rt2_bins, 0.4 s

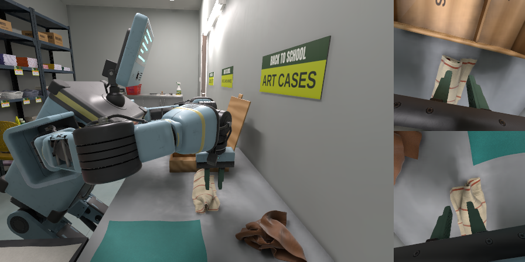R 534 -203 83, 1 10 -100, -100 -10 -2, 29. L 511 8 81, 1 -4 -100, 99 10 1, 29. Base. Camera 495 -791 398, -3 97 -23, 100 3 2

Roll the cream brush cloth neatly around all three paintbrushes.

0 132 129 132 127 130 128 188 132 127 132 128 130 128 188 128 128 128
